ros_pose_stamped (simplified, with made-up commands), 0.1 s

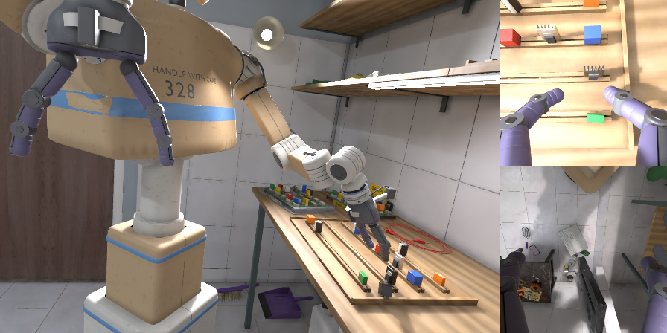R 241 -343 1139, 0 0 -100, 77 64 0, 126, tips 0 -74 146, 0 74 147. L 499 225 897, 39 34 -86, 64 -77 -1, 44, tips 0 31 146, 0 -30 147. Base. Camera 546 -554 1204, -47 86 -19, 86 49 11
right_pose: {position: {x: 0.2408, y: -0.3432, z: 1.1388}, orientation: {x: 0.422, y: 0.907, z: 0.001, w: 0.002}}
right_gripper: {position: 0.1261}
right_thumb: {thumb_x: 0.0000, thumb_y: -0.0744, thumb_z: 0.1461}
right_index: {index_x: 0.0000, index_y: 0.0737, index_z: 0.1467}
left_pose: {position: {x: 0.4986, y: 0.2250, z: 0.8974}, orientation: {x: -0.907, y: -0.324, z: -0.251, w: 0.096}}
left_gripper: {position: 0.0441}
left_thumb: {thumb_x: 0.0000, thumb_y: 0.0308, thumb_z: 0.1463}
left_index: {index_x: 0.0000, index_y: -0.0300, index_z: 0.1465}
base: {forward: 0.0000, left: 0.0000, turn_left: 0.000}

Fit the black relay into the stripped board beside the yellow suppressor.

right_pose: {position: {x: 0.2410, y: -0.3436, z: 1.1386}, orientation: {x: 0.422, y: 0.907, z: 0.001, w: 0.001}}
right_index: {index_x: 0.0000, index_y: 0.0736, index_z: 0.1468}
left_pose: {position: {x: 0.5193, y: 0.1944, z: 0.8950}, orientation: {x: -0.909, y: -0.320, z: -0.253, w: 0.091}}
left_gripper: {position: 0.0443}
left_thumb: {thumb_x: 0.0000, thumb_y: 0.0309, thumb_z: 0.1463}
left_index: {index_x: 0.0000, index_y: -0.0301, index_z: 0.1465}
base: {forward: -0.0001, left: -0.0001, turn_left: 0.000}
